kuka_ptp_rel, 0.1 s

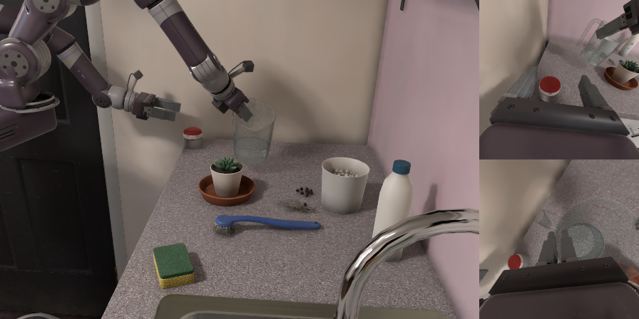R joints 60 33 27 87 -86 -29 -112, 419 -602 169, 68 -20 -71, -46 -86 -20, 13. L joints -44 59 37 52 146 50 17, 471 -340 124, 34 -92 -21, -94 -34 0, 82. Torso joints 837. Camera -681 -1048 563, 84 35 -41, 39 -92 2

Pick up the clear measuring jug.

R: PTP_REL {A1 0.74, A2 -2.06, A3 3.07, A4 1.52, A5 4.65, A6 -3.90, A7 -3.55}
R: GRIP(8.5)
